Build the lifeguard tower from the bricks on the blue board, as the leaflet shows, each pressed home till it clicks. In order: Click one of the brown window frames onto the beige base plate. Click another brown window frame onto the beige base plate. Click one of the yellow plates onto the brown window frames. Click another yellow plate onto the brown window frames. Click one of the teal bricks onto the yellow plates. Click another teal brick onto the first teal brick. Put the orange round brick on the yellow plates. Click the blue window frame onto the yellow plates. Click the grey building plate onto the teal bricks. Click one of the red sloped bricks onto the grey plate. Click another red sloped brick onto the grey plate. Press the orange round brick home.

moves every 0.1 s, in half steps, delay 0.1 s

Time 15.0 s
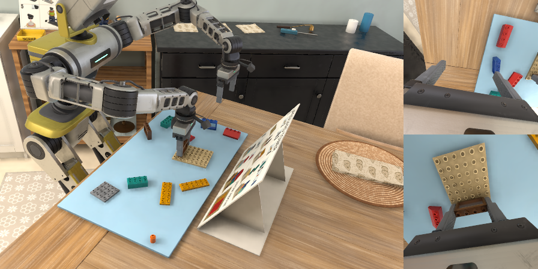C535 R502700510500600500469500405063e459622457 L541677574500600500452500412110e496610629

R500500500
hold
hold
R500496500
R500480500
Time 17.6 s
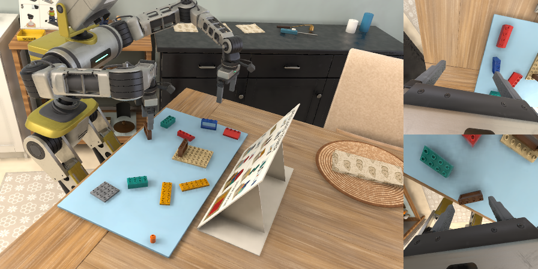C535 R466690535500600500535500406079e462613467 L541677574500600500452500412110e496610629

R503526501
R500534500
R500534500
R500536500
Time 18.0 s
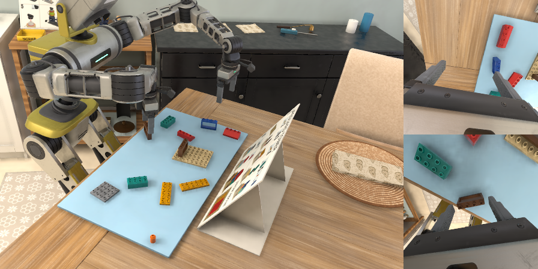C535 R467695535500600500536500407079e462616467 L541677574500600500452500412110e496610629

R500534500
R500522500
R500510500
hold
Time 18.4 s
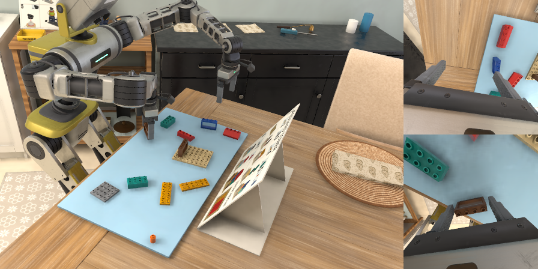C535 R467701535500600500536500407079e463620468 L541677574500600500452500412110e496610629

hold
R500500500500500500460
R500500500500500500460
R500500500500500500460
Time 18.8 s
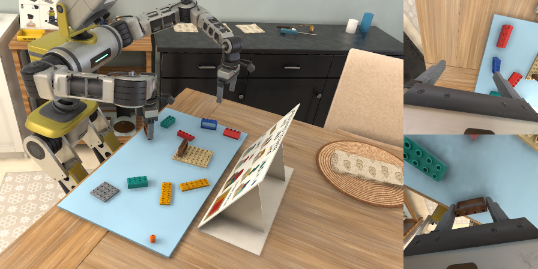C535 R467702535500600500536500407063e463620468 L541677574500600500452500412110e496610629

R500500500500500500490
R500500500500500500490
R500500500500500500490
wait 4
R502478499
R509458496500502500500
R532454482500512500500
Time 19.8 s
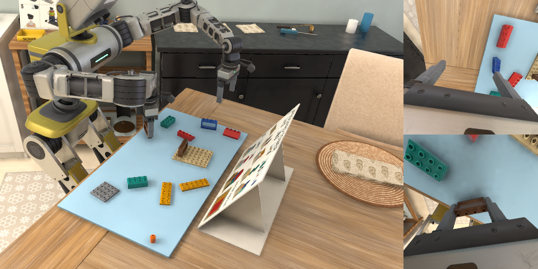C535 R468697535500600500535500406063e463618467 L541677574500600500452500412110e496610629

R558460468500522500500e484476472
R577464456500528500500e483480470
R586468449500532500500e485486474
R592470446500532500500e490496478
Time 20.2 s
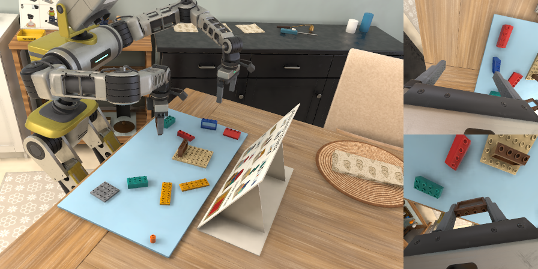C535 R480690528500600500519500402063e460614462 L541677574500600500452500412110e496610629

R592474446500532500500e494500487
R592482446500534500500
R594492446499534498500 L500500500
R593512448499532498500
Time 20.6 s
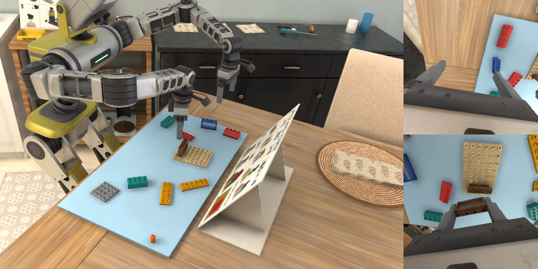C535 R500685516499600501494501400063e458614459 L541677574500600500452500412110e496610629

R586530452497530499500
R571540459497526499500
R556542468499520498500
R533540482501512497500
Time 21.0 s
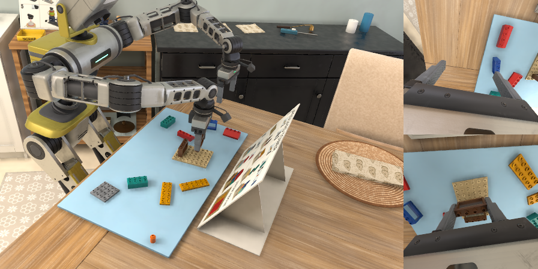C535 R517691506499600500473500404063e461620463 L541677574500600500452500412110e496610629

R514534493
R505522497
R502512499
R500506500500502500500
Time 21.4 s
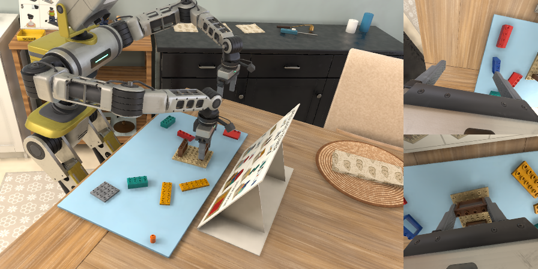C535 R521697504500600500470500405063e462625465 L541677574500600500452500412110e496610629

hold
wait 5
R500502500
R500504500
R500506500
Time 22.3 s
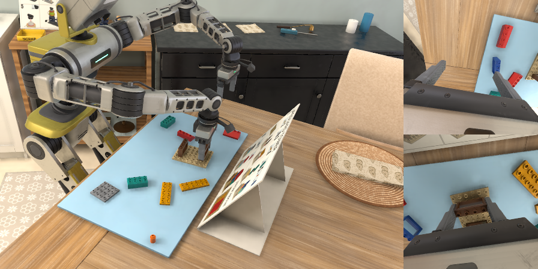C535 R521698504500600500469500405063e463626465 L541677574500600500452500412110e496610629

R500508500
R500510500
R500510500
R500512500
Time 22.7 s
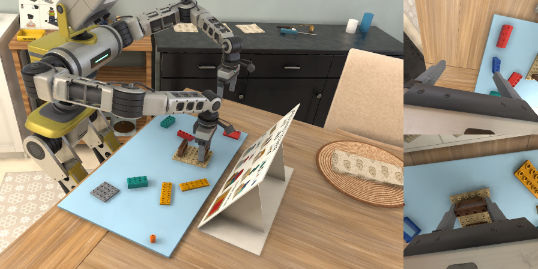C535 R521699504500600500469500405063e463627465 L541677574500600500452500412110e496610629

R500514500
R500516500
R500518500
hold
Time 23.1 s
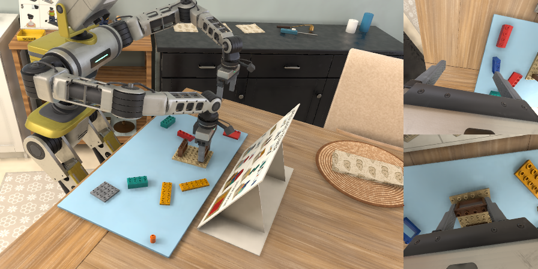C535 R521700504500600500469500405063e463627465 L541677574500600500452500412110e496610629

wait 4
R500506500
R500502500500500500510
R500500500
hold
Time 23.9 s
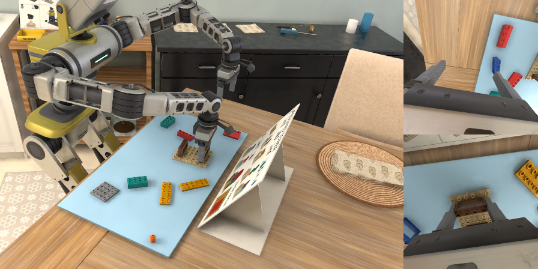C535 R521700504500600500469500405065e463627465 L541677574500600500452500412110e496610629

hold
R500496500500500500537
R499480498
R497462493500498500500
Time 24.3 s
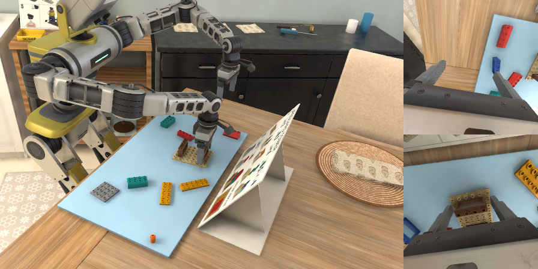C535 R521700504500600500469500405103e463627465 L541677574500600500452500412110e496610629

R489448481500496500500
R479444466500494500500e480458463
R464460444500490500500
R453484425501486502500
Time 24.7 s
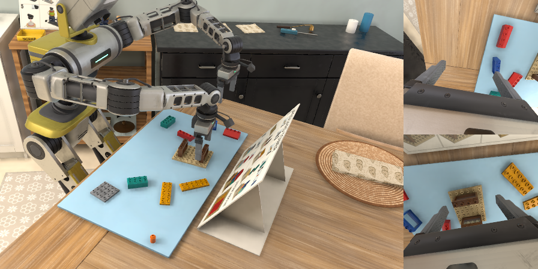C535 R517688499500600500473500404110e458618456 L541677574500600500452500412110e496610629

R447502419501484502500
R447510419500484500500
R447516419498484501500
R449520418498484501500
